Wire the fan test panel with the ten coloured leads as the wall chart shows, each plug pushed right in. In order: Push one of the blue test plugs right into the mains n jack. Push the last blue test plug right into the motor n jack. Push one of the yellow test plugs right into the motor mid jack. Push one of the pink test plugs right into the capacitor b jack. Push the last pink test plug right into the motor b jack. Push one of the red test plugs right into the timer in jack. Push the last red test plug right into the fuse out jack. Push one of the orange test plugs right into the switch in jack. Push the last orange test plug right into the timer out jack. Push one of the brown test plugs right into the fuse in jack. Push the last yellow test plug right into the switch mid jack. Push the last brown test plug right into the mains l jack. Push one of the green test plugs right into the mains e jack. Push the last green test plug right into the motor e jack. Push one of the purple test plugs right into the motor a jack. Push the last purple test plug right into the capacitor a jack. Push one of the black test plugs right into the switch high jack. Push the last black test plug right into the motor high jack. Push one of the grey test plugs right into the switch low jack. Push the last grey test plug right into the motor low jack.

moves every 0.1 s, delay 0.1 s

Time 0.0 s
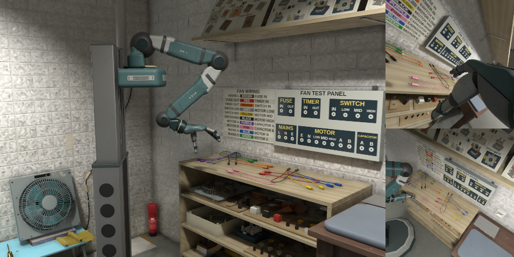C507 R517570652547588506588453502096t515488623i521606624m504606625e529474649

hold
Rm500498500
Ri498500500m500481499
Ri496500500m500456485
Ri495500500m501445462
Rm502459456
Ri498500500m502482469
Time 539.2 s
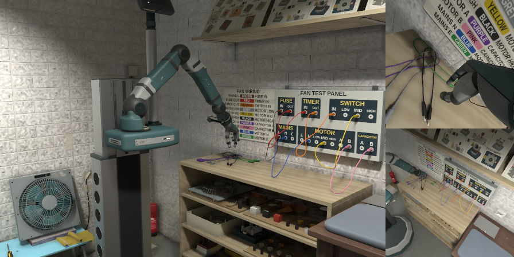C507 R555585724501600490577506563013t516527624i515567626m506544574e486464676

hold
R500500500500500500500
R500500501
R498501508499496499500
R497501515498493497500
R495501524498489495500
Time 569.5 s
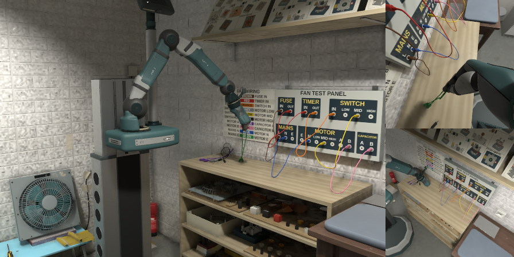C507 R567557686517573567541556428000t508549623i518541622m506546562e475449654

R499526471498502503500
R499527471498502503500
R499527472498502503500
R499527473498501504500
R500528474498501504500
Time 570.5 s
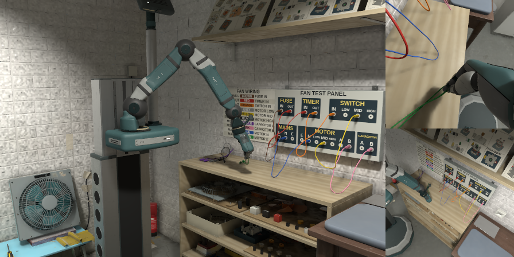C507 R566589660510579560531555422000t508549623i518541622m506546562e493461647

R499530477499501503500
R499526474499502503500
R499520476499502503500
R499513480500502502500
R499507488
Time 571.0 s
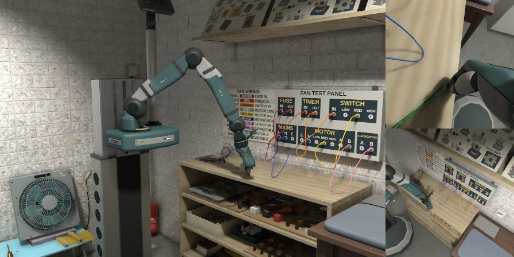C507 R565603648507581559526555421000t508549623i518541622m506546562e502471642

hold
R500500499500500500500
hold
Rt508509497m500499501
Rt508502499i500501500m500500502
Rt508489501i498515503m500498506
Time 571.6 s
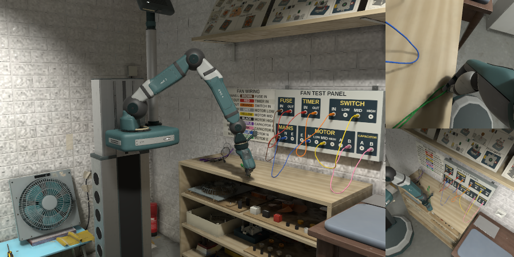C507 R565604646507581559525555420000t508549623i518541622m506546562e503472640

Rt507480502i497524504m500499508
Rt507477502i496526504m500499509
Rt509475503i496532505m500500507
Rt504489501i498514501m500499504
Rt500498501i499503501m500500502
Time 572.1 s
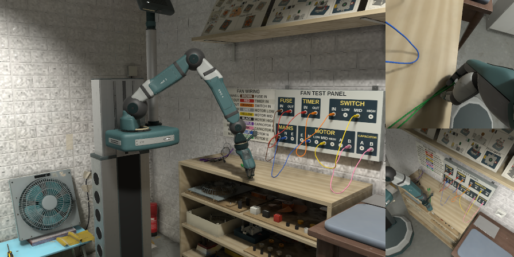C507 R565604646507581559525555420014t516526624i515567625m506544573e503472640

Rt499505500i500502500
Rt500511498i501496499m500500499
Rt501516496i502490497m500500497
Rt501515496i502488497
Rt500511497i501490497m500500497
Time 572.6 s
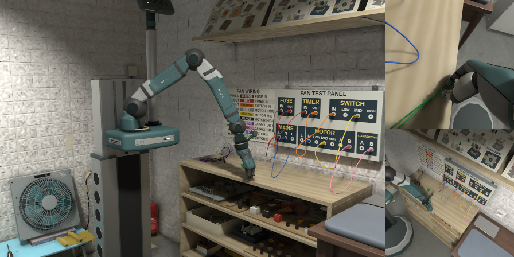C507 R565604646507581559525555420000t516537622i517561623m506544572e503472640

Rt500504499i500497499m500500497
R500497500t499497502i499503502m500500497
R500489500t499495502i499505502m500500497
R499480502500500499500t499495502i499505502m500500497
R498473507500498498500m500500497
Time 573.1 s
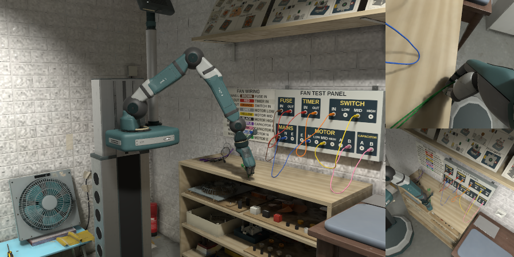C507 R565601646508581559525555420000t516540622i516559624m507544568e502471640

R497472512500497496500t500497501i499502501m500500499
R497476515500497495500t500492501i499503501m500500504
R497482514500497496500t500490501i499505501
R499491508t500492501
Rm500500502
